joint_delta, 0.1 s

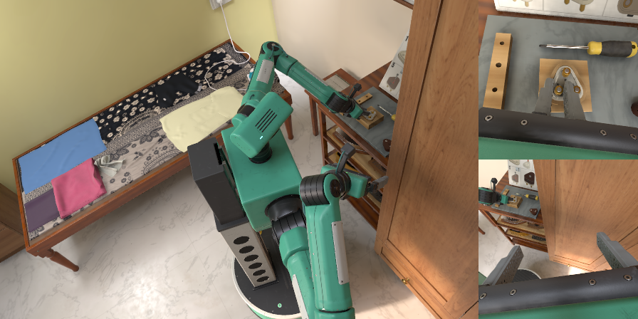R joints 12 106 63 134 -50 79 26, 285 -245 549, 68 39 -62, 61 -78 17, 110. L joints 89 66 -111 124 -151 62 87, 587 332 74, 69 9 -72, 13 -99 0, 16. Torso joints 556. Base. Camera 25 -734 1391, -4 62 -78, 95 -23 -23

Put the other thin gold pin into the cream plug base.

R500500500500500500500500 L506503503504509502494510
